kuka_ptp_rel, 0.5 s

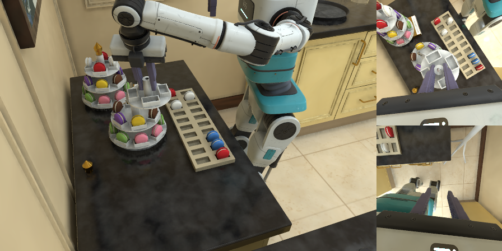R joints 134 52 -88 134 -45 97 -95, 240 -179 249, 0 0 -100, 0 -100 0, 50. L joints 113 51 -97 56 -63 109 -90, 514 377 245, -7 -33 -94, -98 20 0, 24. Torso joints 390. Base. Camera 472 1120 707, -7 -76 -64, -99 10 -1

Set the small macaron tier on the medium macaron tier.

R: PTP_REL {A1 0.06, A2 -0.14, A3 0.03, A4 0.01, A5 0.07, A6 -0.04, A7 0.12}
L: PTP_REL {A1 -2.05, A2 -13.56, A3 1.55, A4 -11.16, A5 0.49, A6 -1.57, A7 3.71}
L: GRIP(0.1)
